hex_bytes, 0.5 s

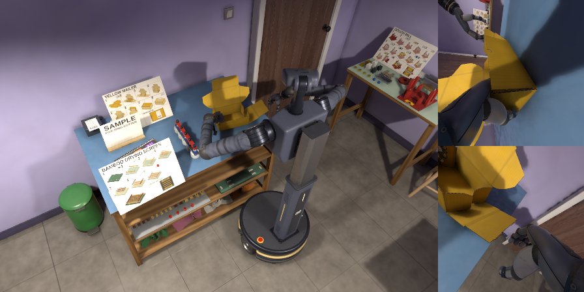R 397 1489 1744, -1 100 -1, -60 1 80, 57, tips 15 10 125, 21 81 125, 4 84 125, -12 87 121, -27 89 109. L -19 1549 1652, -26 77 58, -91 0 -42, 6, tips 13 -37 125, 21 -57 125, 4 -59 125, -13 -59 122, -27 -59 109. Base. Camera 2397, 0 74 67, 100 0 0

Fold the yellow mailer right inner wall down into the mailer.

8AC8479D37DC7FF7C958580380F7F780080E8028008047F98008008008008008007FE7FC7FE800800800FFF800800800800800800800800800800800800800800800800800800
